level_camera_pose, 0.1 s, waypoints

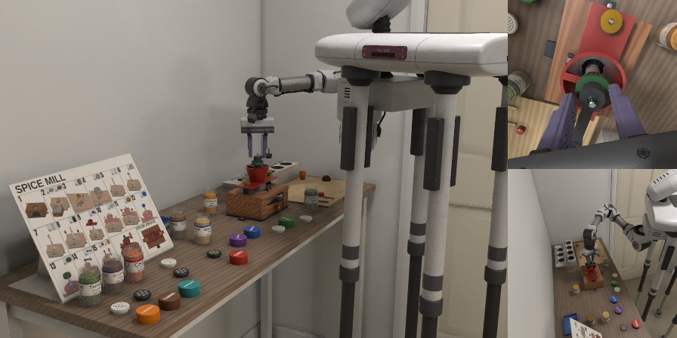R 11 413 1973, 0 100 -1, -100 0 -2, 36. Base. Camera 620, 0 23 97, 100 0 0
R503603743500600499400500498036 B500500500

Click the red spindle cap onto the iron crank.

R508598747500600500401500488037
